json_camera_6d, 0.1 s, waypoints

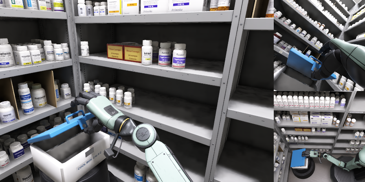R -198 93 640, -72 28 63, -39 -92 -4, 85, tips 19 4 148, 27 108 150, 5 108 150, -16 109 145. Camera 936, 1 -94 -34
{"arm": {"position": [-0.198, 0.093, 0.640], "rotation": [-0.573, 0.271, -0.773, -0.387, -0.921, -0.037], "gripper": 0.085, "thumb": [0.019, 0.004, 0.148], "index": [0.027, 0.108, 0.150], "middle": [0.005, 0.108, 0.150], "ring": [-0.016, 0.109, 0.145]}}

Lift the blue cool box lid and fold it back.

{"arm": {"position": [-0.218, 0.051, 0.635], "rotation": [-0.573, 0.267, -0.775, -0.375, -0.926, -0.041], "gripper": 0.085, "thumb": [0.019, 0.004, 0.149], "index": [0.027, 0.108, 0.150], "middle": [0.005, 0.108, 0.150], "ring": [-0.016, 0.109, 0.145]}}
